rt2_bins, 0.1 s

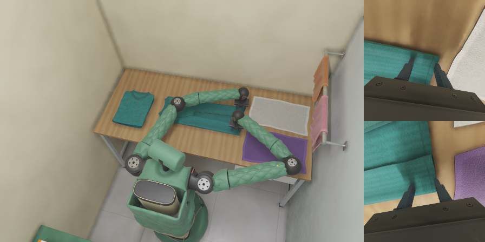R 599 -368 848, 0 0 -100, 0 -100 0, 50. L 809 -369 849, 0 0 -100, 0 -100 0, 51. Base. Camera -493 -424 2698, 49 23 -84, 27 -96 -10

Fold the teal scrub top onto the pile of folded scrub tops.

0 128 128 125 128 128 128 139 128 128 125 128 128 128 136 128 128 128
